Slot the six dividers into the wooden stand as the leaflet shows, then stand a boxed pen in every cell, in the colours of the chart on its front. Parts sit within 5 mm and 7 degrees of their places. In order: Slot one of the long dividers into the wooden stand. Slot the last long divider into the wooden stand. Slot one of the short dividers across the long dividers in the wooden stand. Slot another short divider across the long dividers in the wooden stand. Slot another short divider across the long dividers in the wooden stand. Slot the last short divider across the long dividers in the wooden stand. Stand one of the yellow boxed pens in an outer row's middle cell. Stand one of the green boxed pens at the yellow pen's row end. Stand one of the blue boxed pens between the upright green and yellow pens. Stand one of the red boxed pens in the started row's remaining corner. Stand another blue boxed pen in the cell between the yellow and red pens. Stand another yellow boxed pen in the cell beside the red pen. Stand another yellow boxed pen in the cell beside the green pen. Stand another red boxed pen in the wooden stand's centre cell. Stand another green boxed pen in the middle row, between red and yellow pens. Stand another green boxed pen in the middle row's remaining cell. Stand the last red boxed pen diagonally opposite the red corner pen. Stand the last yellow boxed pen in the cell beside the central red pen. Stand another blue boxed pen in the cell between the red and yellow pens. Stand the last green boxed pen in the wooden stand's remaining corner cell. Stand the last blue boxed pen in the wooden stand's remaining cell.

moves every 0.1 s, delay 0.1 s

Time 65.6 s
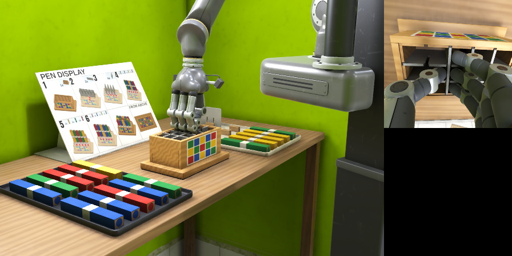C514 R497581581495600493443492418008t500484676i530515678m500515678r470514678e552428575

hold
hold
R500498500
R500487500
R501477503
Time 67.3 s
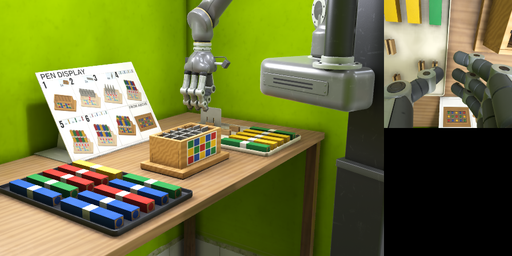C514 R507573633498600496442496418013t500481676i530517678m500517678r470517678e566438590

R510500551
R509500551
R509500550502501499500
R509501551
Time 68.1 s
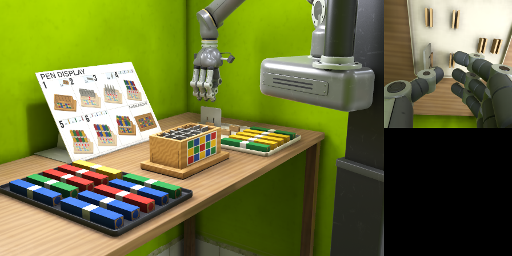C514 R515573678500600498442498419013t500481676i530517678m500517678r470517678e565463604

R503512521
R502510512
R501506505
hold
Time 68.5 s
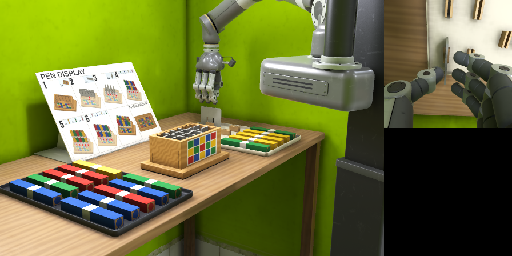C514 R517578688499600499442499419013t500481676i530517678m500517678r470517678e562475607

hold
R500499500
hold
hold
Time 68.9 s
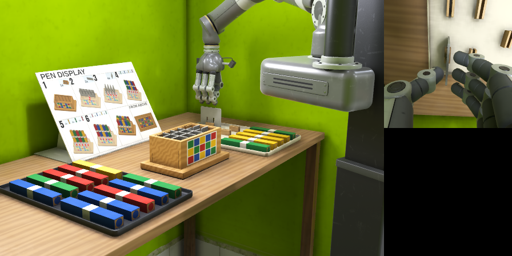C514 R517579689499600500442499419013t500481676i530517678m500517678r470517678e562476607

R500508500
R500515501
R500518501
R500515500
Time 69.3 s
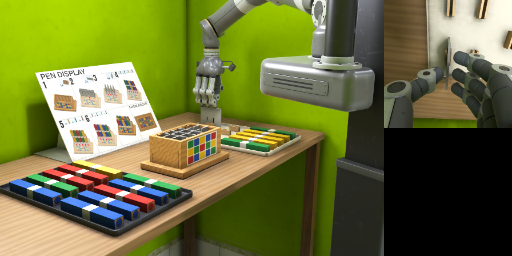C514 R517583689499600500442499419013t500481676i530517678m500517678r470517678e561478607

R500510499
R500505500
R500503500
hold
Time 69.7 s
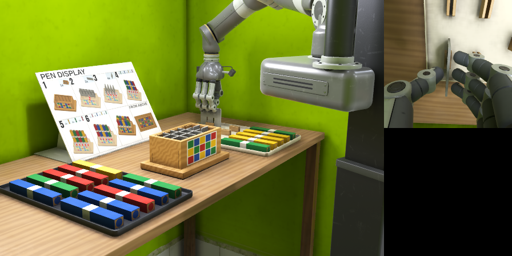C514 R517587689499600500442499419013t500481676i530517678m500517678r470517678e561481608

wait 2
Rt500505500i500495500m500496500r500494500
hold
Rt500505500i500495500m500495500r500494500
Rt500505500i500495500m500495500r500494500
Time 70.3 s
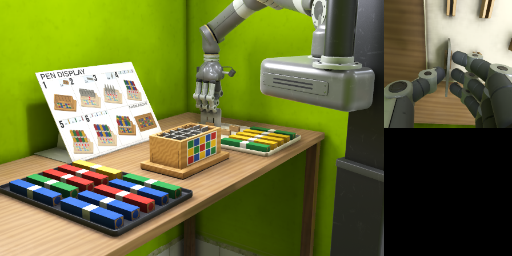C514 R517587689499600500442499419007t500484676i530514678m500514678r470513679e561481608

Rt500505500i500495500m500495500r500495500
Rt500501500i500498500m500495500r500499499
Rt500504498i500498499m500499499r500497498
Rt500509496i500496498m500498498r500495498
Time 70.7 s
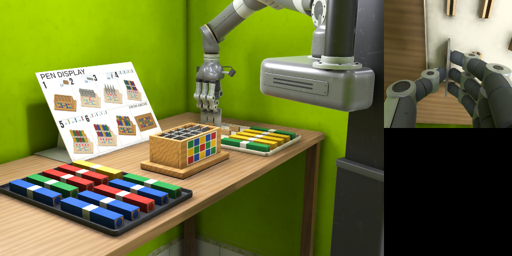C514 R517587689499600500442500419001t500486677i530511679m500510679r470510679e561481608

Rt500514493i500494497m500495497r500493497
Rr500493497
R500489500i500493497m500494498r500492497
R500470500499500501500
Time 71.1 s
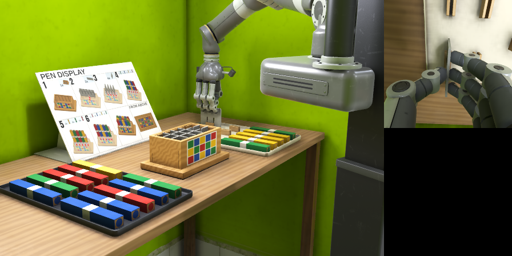C514 R517587689499600500442499419000t500487676i530510678m500510678r470509678e561481608

R499462488497500502500t500512495
R498470467494500504500
R496479453492500505500
R496482448491500505500e525464490
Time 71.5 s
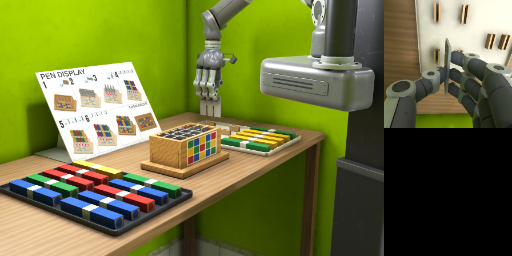C514 R516573679495600494442492419000t500488676i530510678m500510678r470509678e565468606

R496484447491500506500
R496485447491500506500
R495485446491500505500
R494487446491500505500
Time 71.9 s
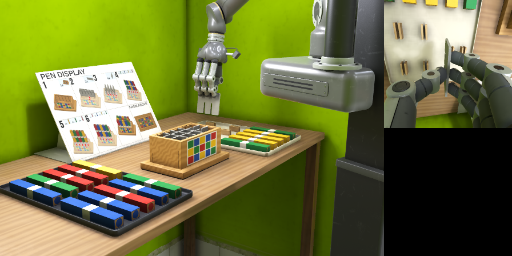C514 R514566656487598483443478421000t500488676i530510678m500510678r470509678e576452601

R495489446491500506500
R496491446491500506500
R495494445491500506500
R494497445490500506500
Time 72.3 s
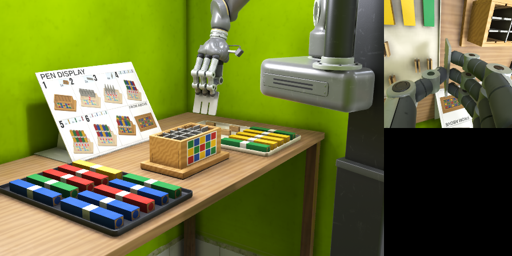C514 R512562635480594473445466423000t500488676i530510678m500510678r470509678e584442595

R495498445491500506500
R495499447491500506500
R496501451492500505500
R496504460494500504500
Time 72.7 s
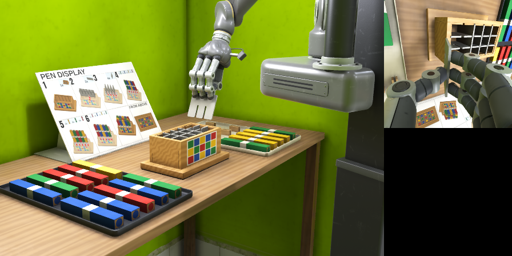C514 R509560608471587461449451429000t500488676i530510678m500510678r470509678e591438591

R497505471496500502500
R499505481498500501500
R499504489
R499502495
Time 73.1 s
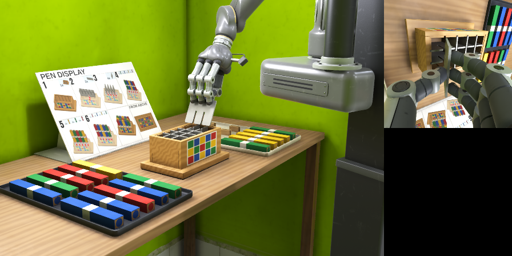C514 R508563596468585457450447432000t500488676i530510678m500510678r470509678e593437590

R499501498
hold
hold
hold
R501505500499499501500
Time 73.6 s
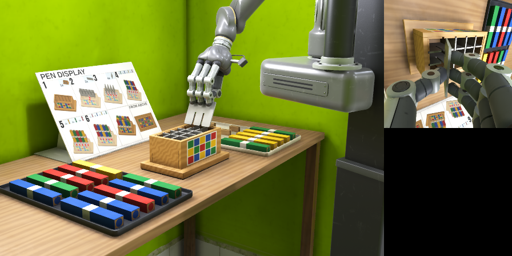C514 R508563596468584457450446432000t500488676i530510678m500510678r470509678e593437591

R501510501499499502500
R500509501
R500504501
R501502501
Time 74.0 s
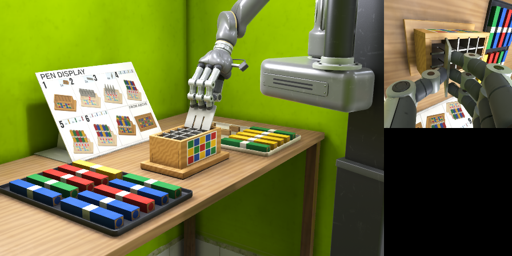C514 R508566596467583455452445432000t500488676i530510678m500510678r470509678e594440593

R502502503
R502502504
R502501503501500499500
R499498497507500495500
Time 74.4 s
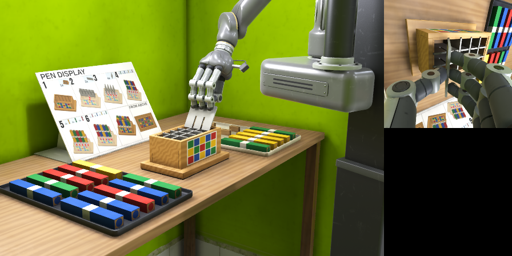C514 R509567597467583455452445432000t500487676i530510678m500510678r470509678e595441593

R494496491513500491500
R491495488515500489500
R491496487515500489500
R491498487514500490500
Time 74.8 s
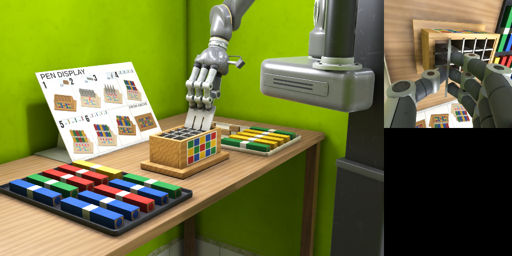C514 R508566595475591466448458426000t500487676i530510678m500510678r470509678e584430585

R490498487513500490500
R491499488512500491500
R493499491510500493500
R497498495506500496500
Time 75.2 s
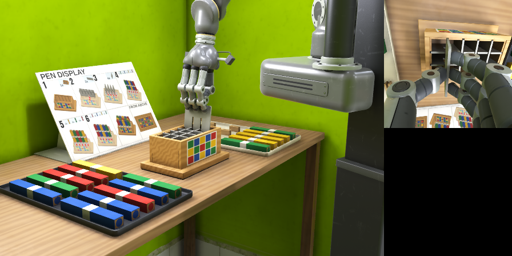C514 R504565590489598486443482420000t500487676i530510678m500510678r470509678e568421572

R499499498
hold
hold
R500513500
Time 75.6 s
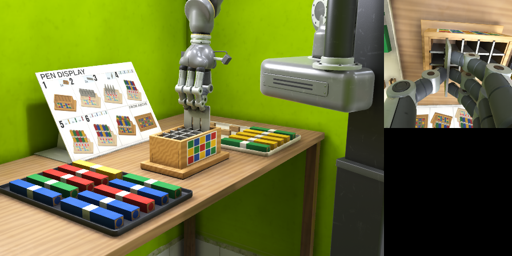C514 R503565588494600493442491419000t500487676i530510678m500510678r470509678e564419568

R500526500
R499531500501500500500
R500528499
R500522499501500500500
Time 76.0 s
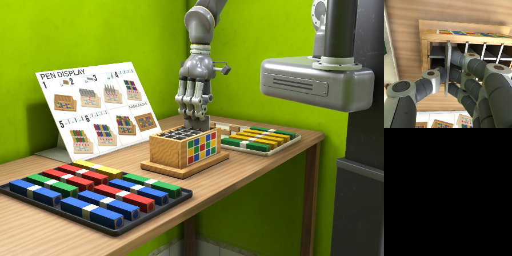C514 R503572588494600493443491419000t500487676i530510678m500510678r470509678e559424572

R500515500
R500508500501500500500
hold
hold
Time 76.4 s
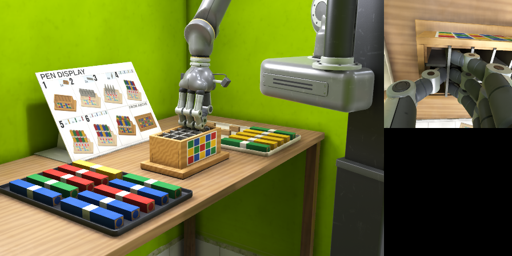C514 R503581588495600494442492419000t500487676i530510678m500510678r470509678e555428575

hold
Rt500509496i500495498m500495498r500495498
Rt500503498i500498499m500498499r500498499
Rt500499500i500501500m500501500r500501500
Rt500498500i500502500m500502500r500502500
Rt500497500i500503500m500503500r500503500
Rt500496500i500504500m500504500r500504500
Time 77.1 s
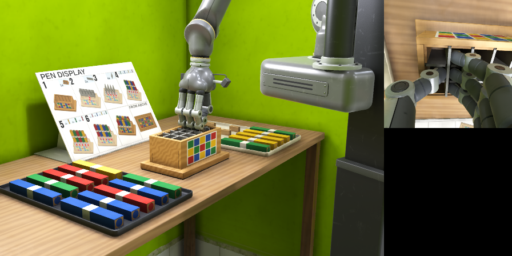C514 R503581588495600495443493418002t500486676i530512678m500511678r470511679e554427575

Rt500495500i500504500m500505500r500506500
Ri500503500
Rt500498500i500502500
hold
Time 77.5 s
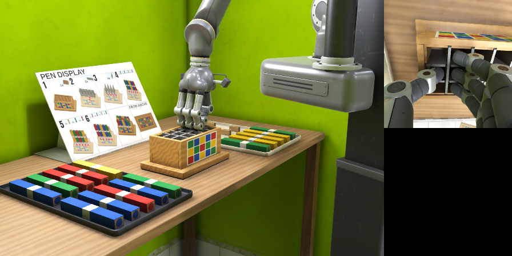C514 R502581588495600495443493418012t500481676i530516678m500516678r470516678e554427575

R500498500
R500487500
R502476501
R510473505
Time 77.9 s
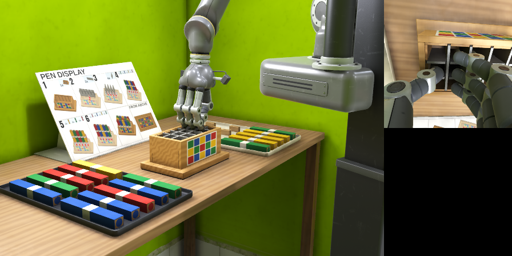C514 R502579588495600495443493418013t500481676i530517678m500517678r470517679e556426574

R516476509
R512486507
R504496502
hold
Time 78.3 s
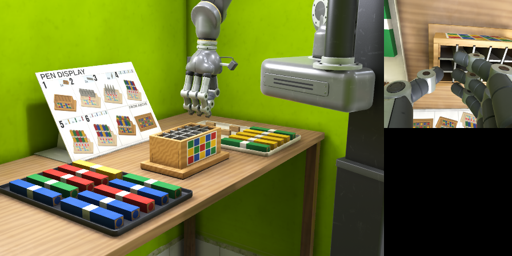C514 R507569591494600495443493418013t500480676i530517678m500517678r470517679e564420569

hold
R501500500i500501500m500501500
Rt500490504i500516504m500511504r500516504
Rt500470508i500549506m500534507r500552505
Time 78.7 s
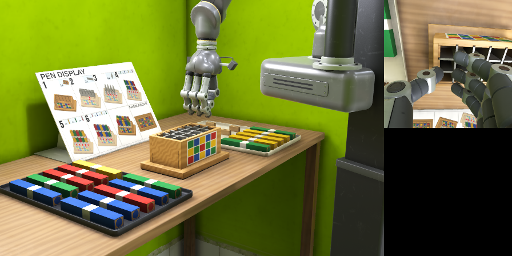C514 R507569591495600495443493418014t500480676i530518678m500518678r470518679e564420570

Rt500442504i500580494m500557503r500580494
Rt500438496i500576483m500558496r500583477
Ri500550480m500540493r500554475
Rr500526483
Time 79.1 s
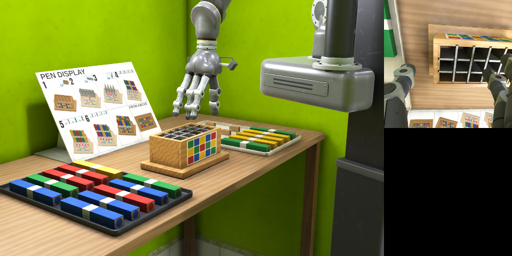C514 R507569591495600495443493418132t500423681i530602673m500579682r470607671e564420570

Rt500489496i500516489r500510492
Ri500512490r500508493
R502500501t500502499m500497500r500505496
R512501507t500511500i500504497m500489500
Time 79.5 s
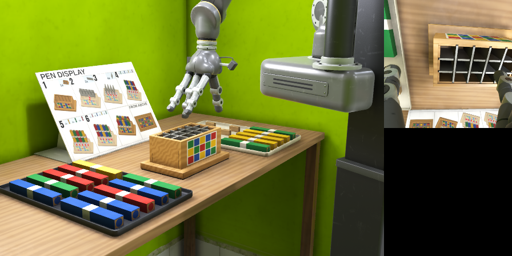C514 R507569591495600495443493418152t500408676i530622659m500590678r470623659e564420570

R524502513501500501500t500511499m500489499
R533503518t500510499m500490499
R536505520501500501500t500508499m500490499
R536507520502500501500t500507500m500488500
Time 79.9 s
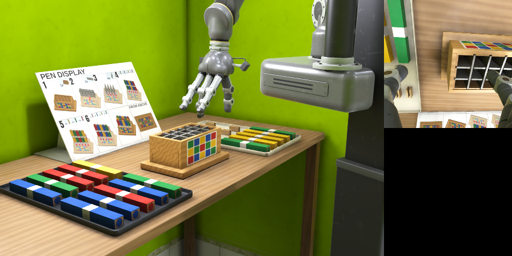C514 R519570597493600496443493418131t500421676i530625657m500576678r470625657e570420571

R535509520502500501500t500506500m500488500
R536509519502500501500t500507500m500488500
R536509519t500507500m500488500
R536508520501499501500t500508500m500488500
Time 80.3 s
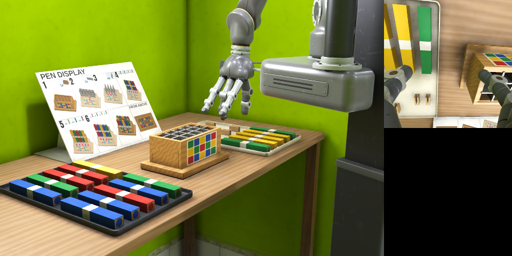C514 R534574606492600498443494418108t500429676i530625657m500560678r470625657e579421574

R536508520502500502500t500508499m500488500
R536509520t500509499m500488500
R535509519502500501500t500510500m500488500
R535509520t500510500m500488500
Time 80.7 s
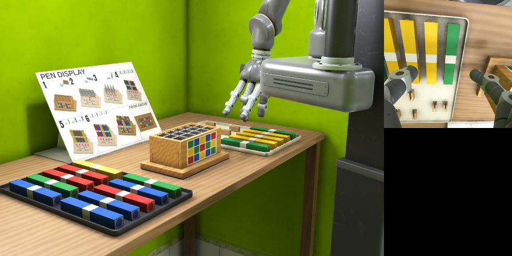C514 R550578615489599500443494418084t500438676i530625657m500546678r470625657e590424577

R536508520502500501500t500510500m500488500
R537508520502500501500t500509500m500488500
R536509519502500501500t500512500m500495500
R533510518502500501500t500512500m500495500
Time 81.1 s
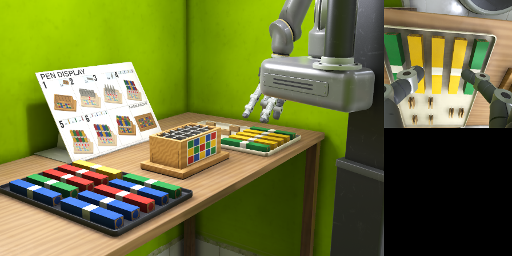C514 R566582624487599502444495417058t500449676i530625657m500531678r470625657e602428580

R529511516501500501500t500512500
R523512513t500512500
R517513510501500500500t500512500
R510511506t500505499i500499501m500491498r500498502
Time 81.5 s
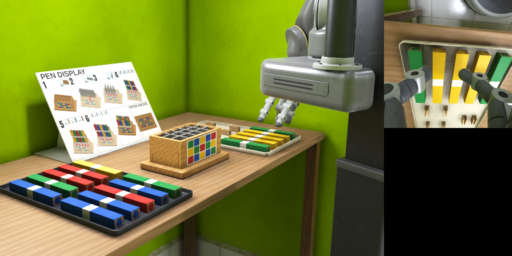C514 R578587630486599503444495417041t500463676i530625657m500528678r470625657e613434582

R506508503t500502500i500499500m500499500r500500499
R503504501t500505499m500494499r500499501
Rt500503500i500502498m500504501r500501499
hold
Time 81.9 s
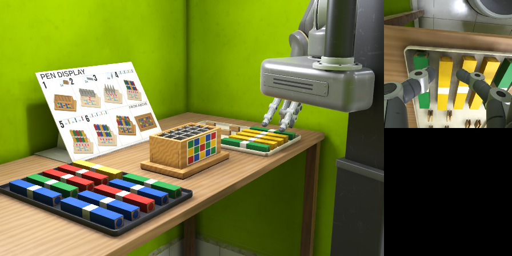C514 R581590632486599504444495417031t500469675i530620661m500523677r470622659e615437584

hold
R489500507500498500500
R480500514500497500500
R480500514500497500500
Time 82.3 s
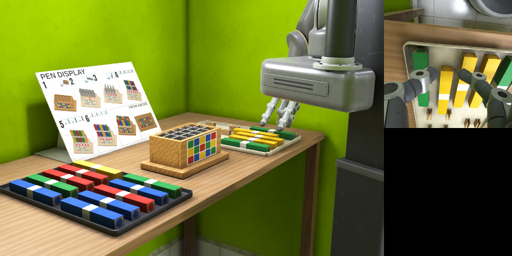C514 R579590633486599504445496416033t500470675i530623659m500527678r470623659e614437585

R487499509500498500500
R494499504
R498500501
hold
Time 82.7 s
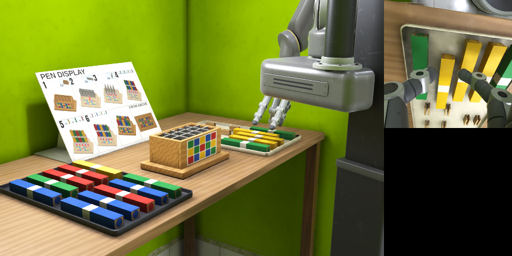C514 R572590637486599503448495415034t500470675i530623659m500527678r470623659e611439588

hold
R501509500t500499500i500502498r500502498
R500518500t500503500i500501499m500495499r500501499
R500517500t500502500i500502498m500499500r500502498
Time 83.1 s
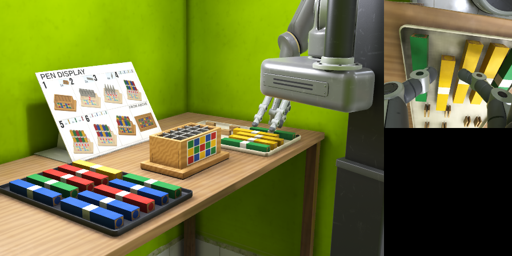C514 R573593637486599503448495415034t500470675i530623659m500527678r470623659e611440589

R501511502t500504499i500501499m500494498r500501499
R505505506t500500501i500504496m500501500r500503497
R507501511i500504496
R505500508t500499501m500503501r500504496
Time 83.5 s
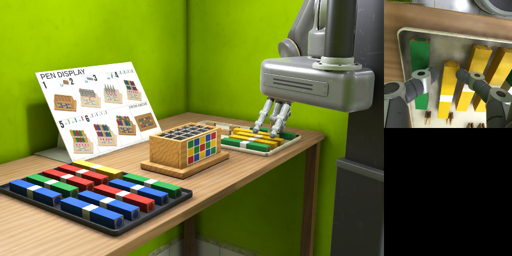C514 R574597639486599503448495415028t500472676i530622660m500524677r470622660e611444592

R501501501
R498505498r500504496
R498510497
R499509498
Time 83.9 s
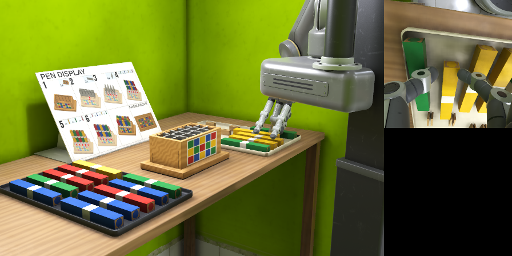C514 R574599640486599503448495415031t500472676i530622660m500526678r470622660e612446593

R500505500
hold
hold
hold
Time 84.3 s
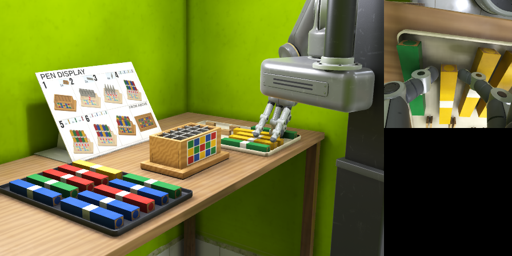C514 R574601639486599503448495415031t500472676i530622660m500526678r470622660e611447594

Rt500505500i500503497m500496500r500503497
hold
Rm500495500
Rt500502499i500503497m500497499r500503497
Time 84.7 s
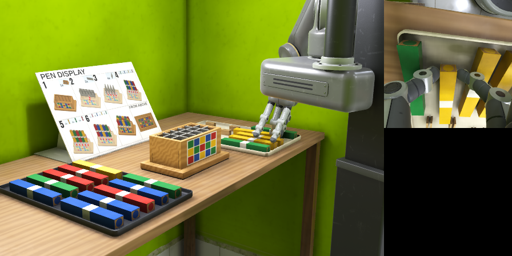C514 R574601640486599504448496415026t500475676i530621660m500524678r470621660e611447594

Rt500504498i500499500m500495498r500499500
Ri500497502m500495498r500497502
R498490500t500505499i500497502m500494499r500497503
R496472502i500499501r500499501
R492458505i500501499m500493498
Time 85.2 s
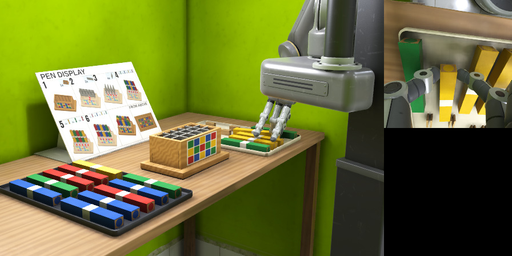C514 R573597640486599503448495415024t500476676i530613667m500523678r470615666e611446593

R488452507r500499500
R482454511
R475458516i500497502m500494498r500499501
R469462519i500495503r500494504
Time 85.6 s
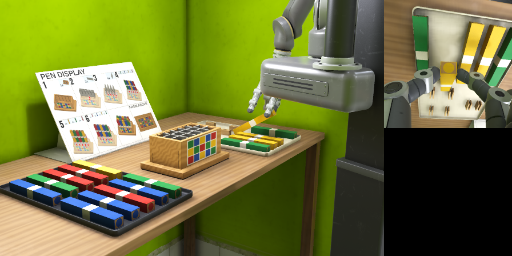C514 R567577644486599504448496415024t500476676i530614666m500523678r470614666e610435585

R465466521i500495503r500495503
R466467512i500496503r500500499
R469465495499501499500i500496502r500507495
R471466479
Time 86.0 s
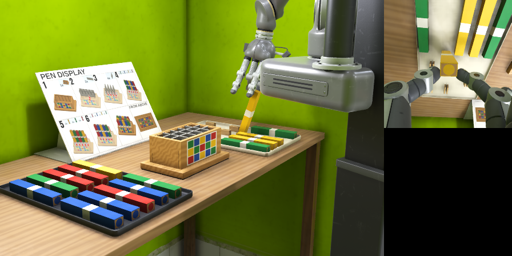C514 R552562650486599503447495415024t500476676i530608669m500523678r470606671e603431583

R470473468500501499500
R468480464499502499500
R467482463
R467482463499501499500
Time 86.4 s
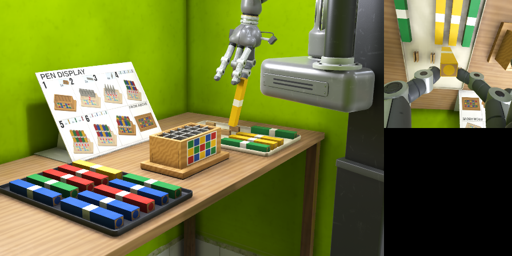C514 R539550636488599503445496416024t500476676i530605671m500523678r470610669e595421573

R468482462499501499500
R467483462498502499500
R467483462498502499500
R468484462
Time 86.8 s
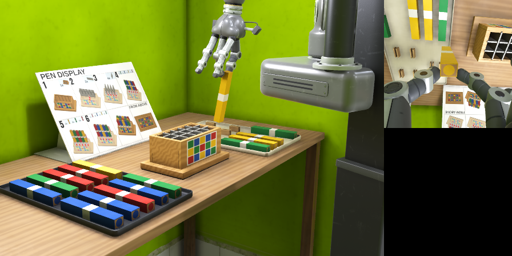C514 R526543621489599502443496418024t500476676i530605671m500523678r470610669e587413563

R467486461499501499500
R468489461
R467493460
R469497459499500500500
